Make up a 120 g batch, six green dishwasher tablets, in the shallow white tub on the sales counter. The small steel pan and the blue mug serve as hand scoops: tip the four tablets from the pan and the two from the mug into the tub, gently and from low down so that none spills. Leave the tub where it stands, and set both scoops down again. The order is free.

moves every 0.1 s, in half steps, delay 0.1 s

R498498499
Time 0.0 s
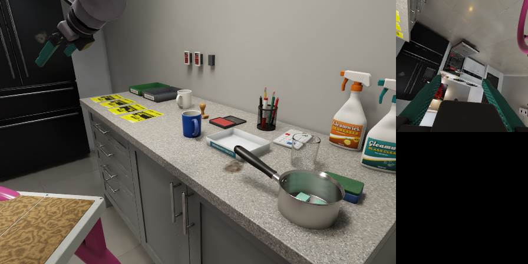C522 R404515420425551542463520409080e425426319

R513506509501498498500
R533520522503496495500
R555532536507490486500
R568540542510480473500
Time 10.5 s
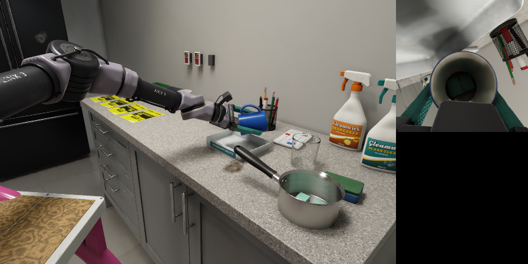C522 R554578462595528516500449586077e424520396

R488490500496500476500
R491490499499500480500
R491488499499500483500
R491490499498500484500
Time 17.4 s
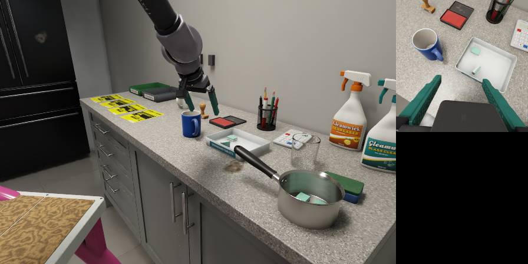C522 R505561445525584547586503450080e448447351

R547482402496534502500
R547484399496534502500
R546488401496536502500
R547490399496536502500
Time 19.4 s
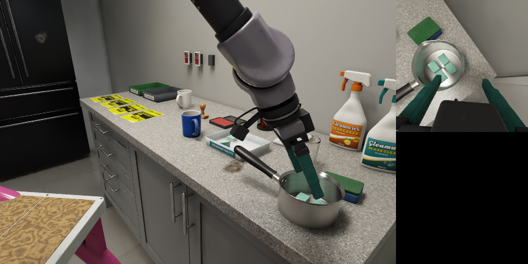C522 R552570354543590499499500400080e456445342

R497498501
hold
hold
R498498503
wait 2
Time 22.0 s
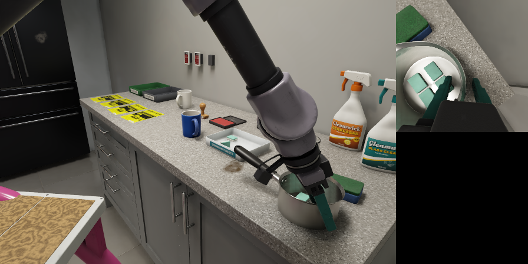C522 R565593353543590499498500400040e475460346

hold
R498498499
hold
hold
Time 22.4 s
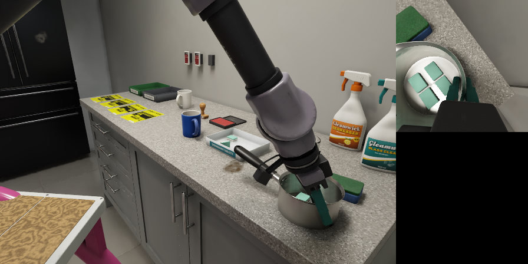C522 R564593353544590500498501400010e475460346

hold
hold
hold
R498474499
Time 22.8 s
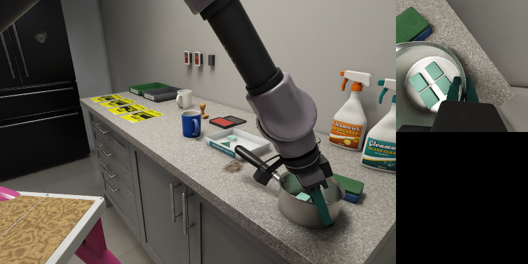C522 R564593353544590501498502400010e476460345

R496446502499500502500
R488426518502500504500e453466503
R481420540508504503500e443464506
R466430564511512502500e439474520
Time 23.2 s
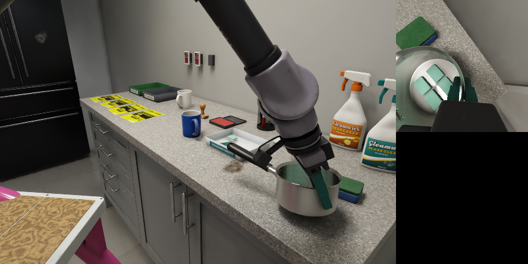C522 R563582356543590501498502400008e470456345

R455454580511516502500
R448472590509520501500
R448478590506522502500
R448480590504522501500
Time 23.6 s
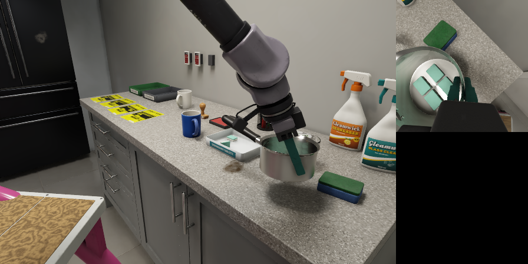C522 R554573373542591500484507402008e456453354

R446484589503522502500
R445486591507524504500
R447490592511524509500
R447492592514522512500
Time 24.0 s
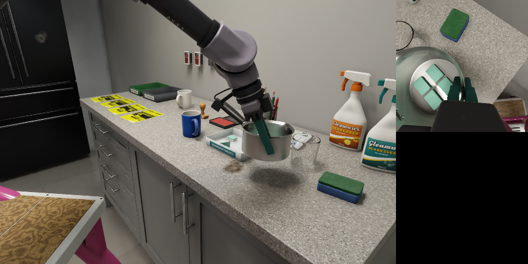C522 R543571393539592495467509406008e441461368

R447494592516522515500
R445494595517522518500
R446496594517522521500
R447494592519522522500
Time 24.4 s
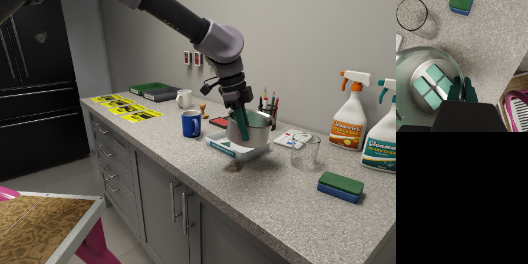C522 R532571413526596498450512414008e437466374

R449494589521522523500e514522512
R453494586520520525500
R454494585520518525500
R456494581520516528500
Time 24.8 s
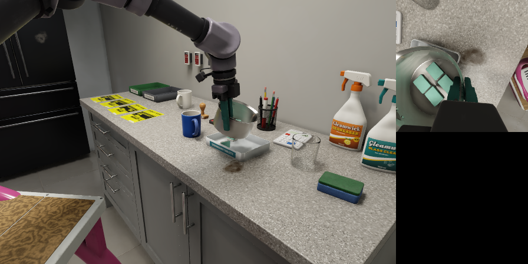C522 R521571433509599507435511425008e439472377

R456494581522514529500
R461494577523512527500
R463492574522508524500
R471494562523504520500
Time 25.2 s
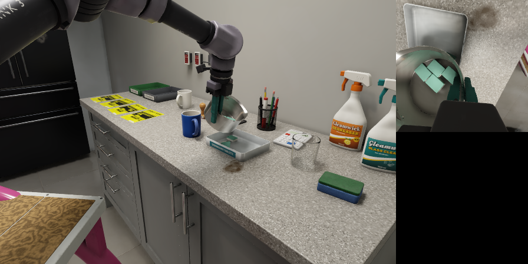C522 R512571451490597521426506434008e447478378

R477494550521502516500
R488494526
R496494507506500502500
hold
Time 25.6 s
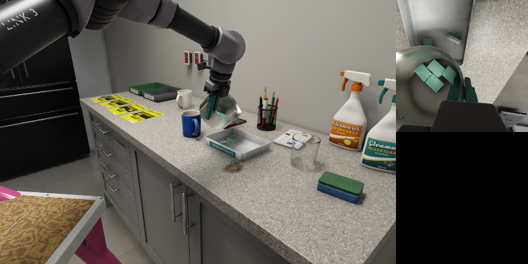C522 R508571459481594530424505435008e452481378

hold
R501494498504500498500
hold
R498494499506500502500
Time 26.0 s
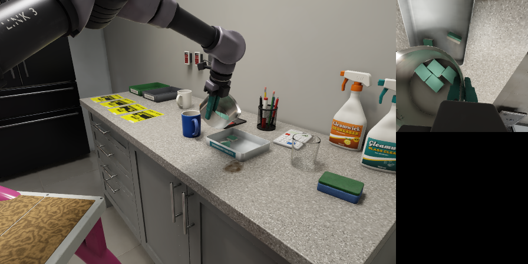C522 R508571459481593530424505435008e452481378

R498492499509500504500
R502492497517500511500
R502494494523500520500
R505496492527502525500e549500477
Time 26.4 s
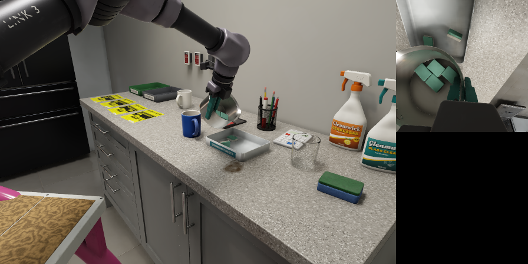C522 R509570459475589537424506435008e455480376

R504494493530500527500
R505496492530500527500
R508498488530502527500
R508502488529502526500
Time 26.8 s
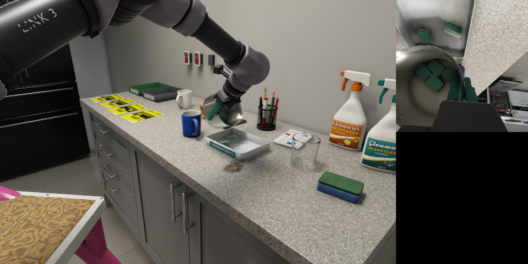C522 R510571458458573554423503436008e466481371

R509502489529500526500
R509502489530500527500
R510504485530500527500
R511502483529500526500
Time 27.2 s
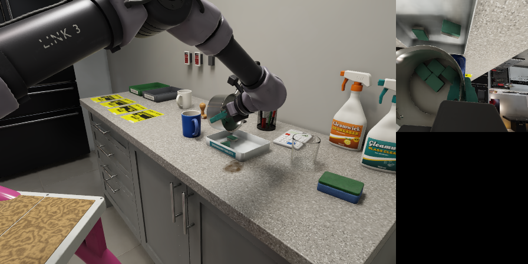C522 R512572456446550567422501437008e479487365

R512494486528500523500
R512490486526500522500
R509490487525500521500
R508490488521500519500
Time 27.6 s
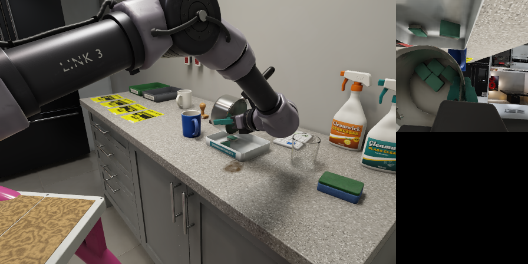C522 R515572453439526575423499437008e490496359

R507492490518500516500
R507492490516500513500
R507492490514500512500
R503492492513500509500
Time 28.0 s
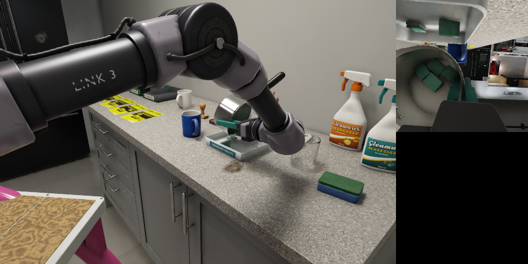C522 R517571451437510577423497437008e497504355

R503494492513500509500
R504492493513500509500
R505494492511500509500
R502494494508500505500
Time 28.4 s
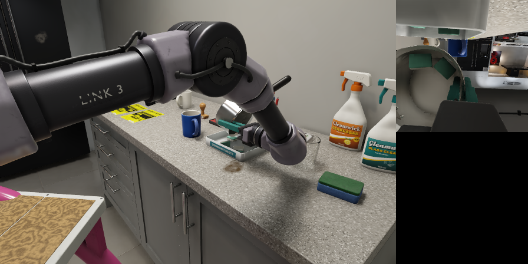C522 R518571449436498577423496436008e500510353

R501496496
R498494499503500499500
hold
hold
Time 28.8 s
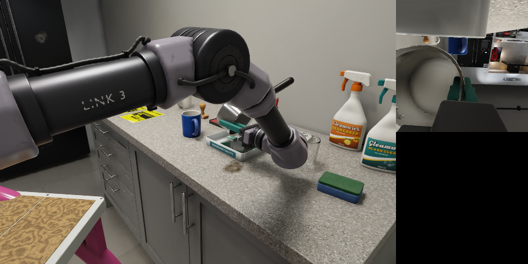C522 R519570449437495577423496436008e501512352

hold
hold
R494494498
hold
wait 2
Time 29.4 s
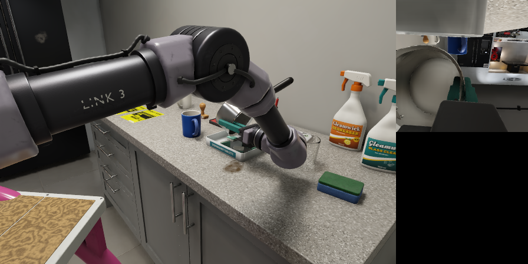C522 R518570449437495577423496436008e501512352

R501474491499500494500
R504456479493500488500
R512462456482500476500e480412490
R521484435471500467500
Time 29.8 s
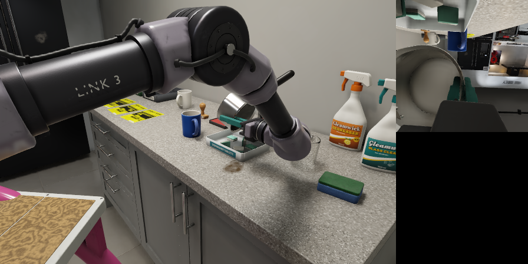C522 R519565446437502577423497437008e500505350

R527496427470500459500
R529504423470500454500
R528508425474500449500
R529508426477498447500
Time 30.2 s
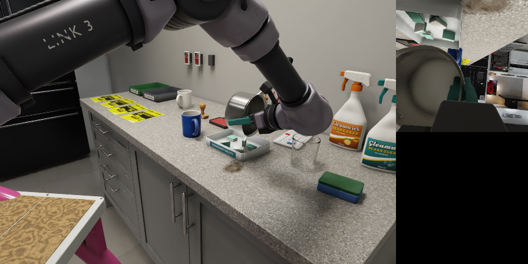C522 R525566430443538573422505437008e494485348

R532510425479496448500
R533512424479496448500
R533512424479492448500
R535510425479490448500e452454504
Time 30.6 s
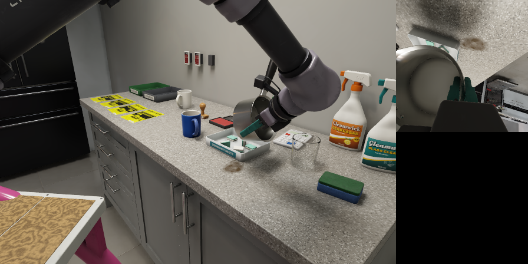C522 R533569414462568562429522433008e485470346

R539510423478488450500e452460507
R539506423478488450500e456462502
R542506422477486451500e458466501
R540506424474484452500e462472504
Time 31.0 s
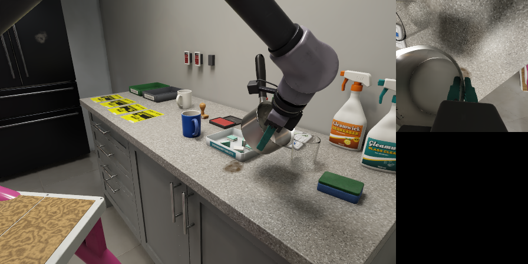C522 R541572397486588546446532422008e475460347

R539504425473482454500e463476505
R539502425473482454500e465480506
R539502425472480455500e468484508
R539502425471480457500e472490510
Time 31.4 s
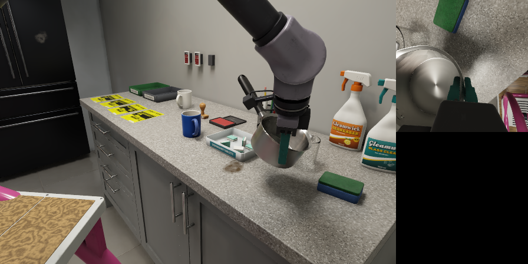C522 R550573381513596526468529410008e466455348

R539498425470480459500e476494511
R539500425471478464500e486498507
R540518421477478473500e520500484
R537540421488480482500e555502457
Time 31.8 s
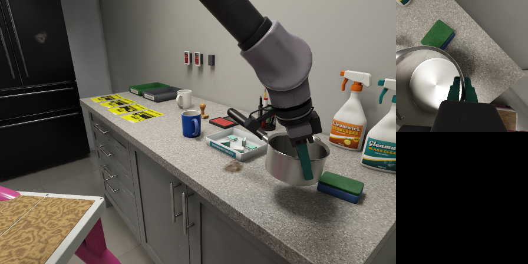C522 R559574365537593508489513401008e461453351

R526558443495486492500e569510452
R510564471e565520463
R502558489e551522476
R498542496e538518482
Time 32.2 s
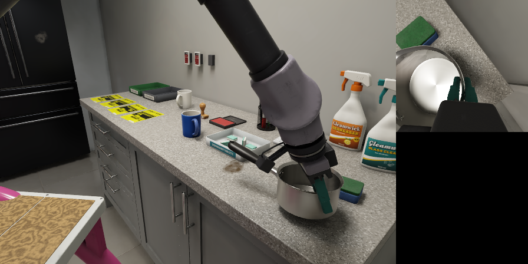C522 R564588354541591507498508400008e472456344

R497520501503498499500e522508485
Re509500489
R497498498500500500500e503500499
Re502502501
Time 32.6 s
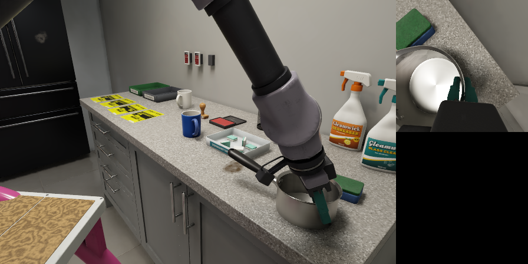C522 R564592354541591508499510400008e477459341

Re502502501
Re502502501
Re502502501
R498498499500500500536
hold
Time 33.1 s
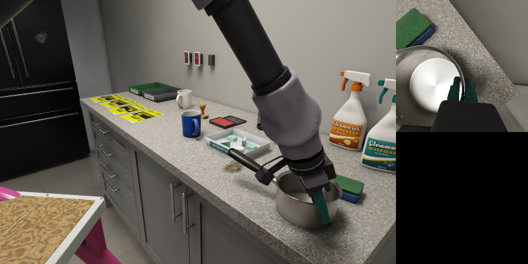C522 R564592354541591508498510400008e477459342

hold
hold
hold
hold
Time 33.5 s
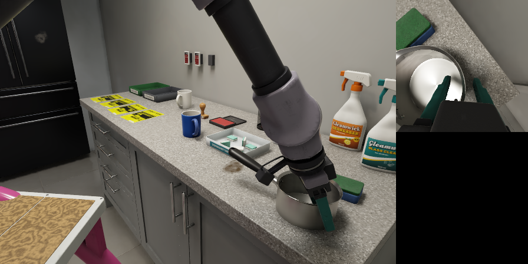C522 R564592354541591508498510400044e478459341

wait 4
R500498500498500499500
hold
hold
hold
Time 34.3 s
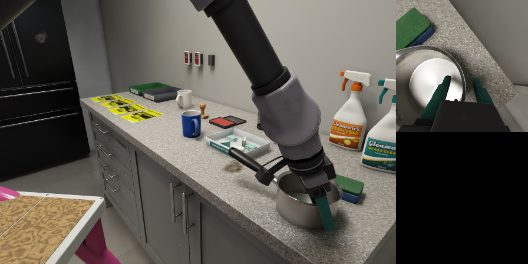C522 R564592354541591507498509400044e477459343

R485470497
R473440494
R464418493
R459410493499500502500
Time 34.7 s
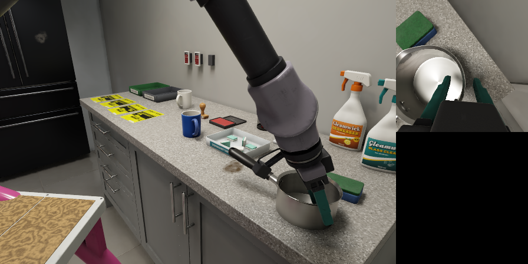C522 R561586353541591507498509400044e472455342

R461402494
R468402494
R476410496
R483426496
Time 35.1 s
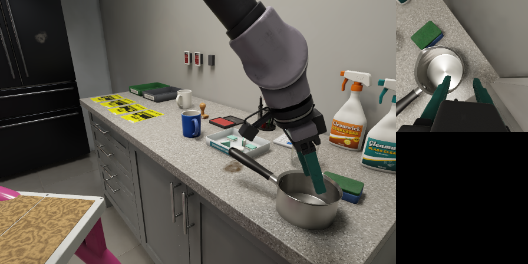C522 R554566352541591507499509400044e456444341

R491456499
R496484499
hold
hold
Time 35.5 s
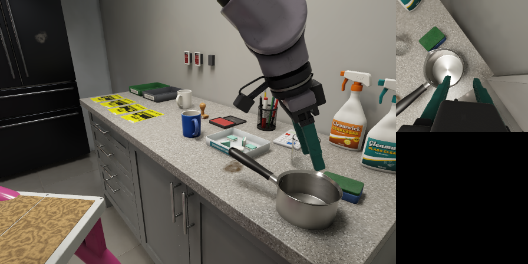C522 R552556352541591507498509400044e449440340

hold
hold
hold
hold
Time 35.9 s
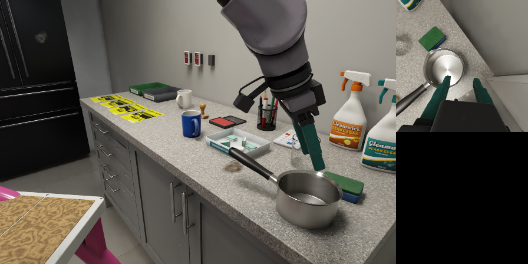C522 R552556352541591507498508400044e449440340

hold
hold
hold
hold
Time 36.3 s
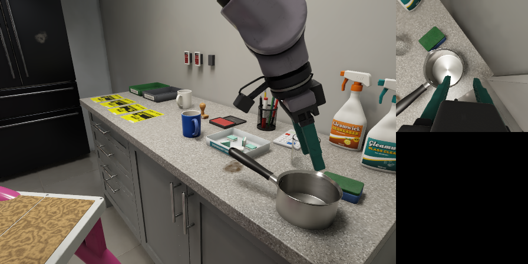C522 R552556352541591507498508400044e449440340

done
